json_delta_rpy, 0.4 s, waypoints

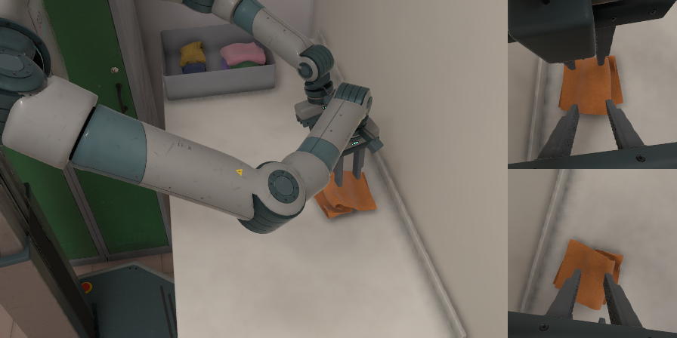R 718 -139 114, 11 3 -99, -99 -8 -12, 40. L 711 -51 114, 15 -27 -95, -99 -8 -13, 48. Base. Camera 258 -855 1029, 20 65 -73, 95 -30 -1

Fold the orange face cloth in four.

{"right": {"position": {"x": 12.9, "y": 2.0, "z": 6.8}, "rotation": {"roll": -2.8, "pitch": 2.1, "yaw": 16.2}, "grip": 0.42}, "left": {"position": {"x": -14.6, "y": -3.5, "z": 7.2}, "rotation": {"roll": -2.0, "pitch": 2.5, "yaw": 16.4}, "grip": 0.42}, "base": {"forward": 0.1, "left": -0.2, "turn_left": 0.0}}
